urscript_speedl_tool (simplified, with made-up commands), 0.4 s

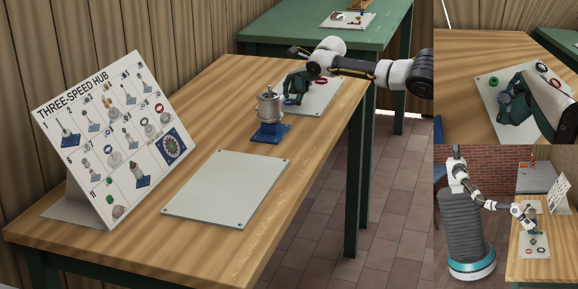R 176 716 1685, -33 94 -9, -28 0 96, 22, tips 17 21 107, 17 71 108, 6 44 65, -10 42 58, -22 41 52. Base. Camera 735, -3 45 89, 100 6 0

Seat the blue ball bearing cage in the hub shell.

speedl(in_tool([0.127, -0.088, -0.134, 0.05, -0.10, -0.16]), a=5)
rq_move(238)
set_thumb([0.000, 0.000, 0.000])
set_index([0.000, 0.000, 0.000])
set_middle([0.000, 0.000, 0.000])
set_ring([0.000, 0.000, 0.000])
set_little([0.000, 0.000, 0.000])
set_base([0.000, 0.000, 0.000])
